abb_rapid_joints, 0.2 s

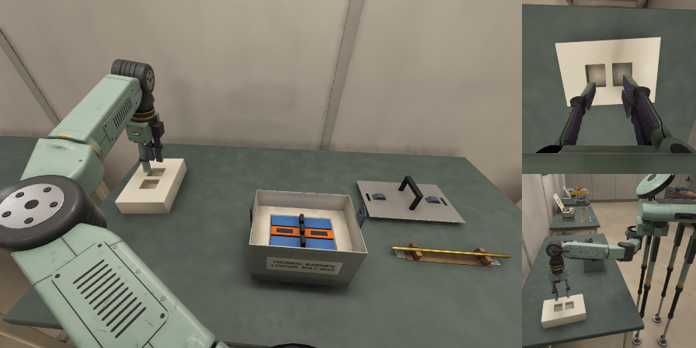R joints -83 104 85 62 89 100 -86, 609 531 119, -5 16 -99, 95 31 0, 44. Torso joints 617. Base. Camera 235 31 516, 71 28 -65, 36 -93 0
MoveAbsJ [-83.3,104.5,85.5,62.0,88.9,100.3,-86.3], vmax, fine, tool0;
g_MoveTo 43.9;
Set_torso [617.0];
Set_base [0.0,0.0,0.0];

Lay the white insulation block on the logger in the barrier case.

MoveAbsJ [-83.1,103.2,86.9,60.7,90.1,99.1,-88.0], vmax, fine, tool0;
Set_base [-0.2,-0.1,0.0];
